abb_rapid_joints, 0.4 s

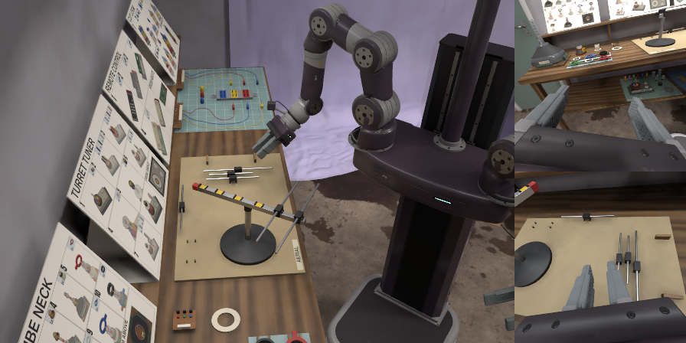R joints 97 11 53 115 114 49 2, 172 -507 148, 64 -41 -65, -55 -84 0, 24. L joints 68 63 17 112 -112 -73 148, 313 294 114, 67 -71 -22, -73 -58 -35, 94. Torso joints 705. Base. Camera 1255 293 1075, -64 -48 -60, -60 80 1
T_ROB_R: MoveAbsJ [97.4,10.9,52.6,115.0,114.3,48.7,2.0], vmax, fine, tool0;
T_ROB_R: g_MoveTo 23.7;
T_ROB_L: MoveAbsJ [68.5,62.7,17.1,112.0,-112.1,-72.7,147.5], vmax, fine, tool0;
T_ROB_L: g_MoveTo 94.0;
Set_torso [704.7];
Set_base [0.0,0.0,0.0];

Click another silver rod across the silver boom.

T_ROB_R: MoveAbsJ [100.0,22.1,57.2,100.9,127.3,50.7,0.0], vmax, fine, tool0;
Set_base [0.1,0.0,0.0];
